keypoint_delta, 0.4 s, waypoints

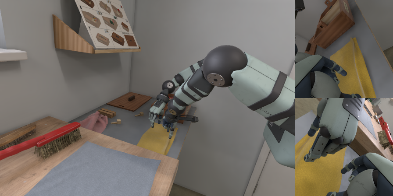R 84 394 762, 0 100 1, -62 1 -79, 28, tips 12 12 105, 13 67 105, 5 37 63, -8 34 55. L 144 403 697, 0 100 0, 5 0 -100, 27, tips 12 -12 105, 13 -67 105, 6 -36 62, -8 -34 56. Base. Camera 1259, 3 32 95, 99 -10 0

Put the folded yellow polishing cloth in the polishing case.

R469518486491500510512500488t500500500i500500500m500500500r500500500 L501507508497499496505499505t500500500i500500500m500500500r500500500 B500500500
